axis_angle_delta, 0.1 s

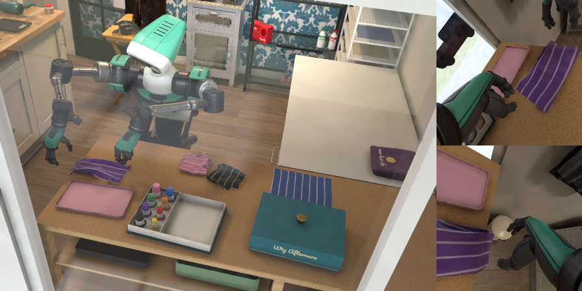R 666 -256 854, -22 12 -97, 90 -36 -25, 68, tips 15 5 124, 24 88 125, 6 88 125, -10 40 66, -22 39 59. L 664 27 897, -8 3 -100, -87 48 8, 17, tips 15 -31 124, 24 -63 125, 7 -62 125, -10 -41 66, -21 -39 59. Base. Camera 1950 592 1993, -80 -12 -59, -19 98 7

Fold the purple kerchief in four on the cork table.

right position: -0.3 -0.2 0.2; rotation: 0.20 0.28 -0.94 8.5; gripper: 6.8; thumb: 0.0 0.0 0.0; index: 0.0 0.0 0.0; middle: 0.0 0.0 0.0; ring: 0.0 0.0 0.0; little: 0.1 0.0 0.0
left position: -2.0 1.2 1.0; rotation: -0.23 -0.24 -0.94 4.5; gripper: 1.6; thumb: 0.0 0.0 0.0; index: 0.0 0.0 0.0; ring: 0.0 0.0 0.0; little: 0.0 0.0 0.0
base: 0.0 0.0 0.0
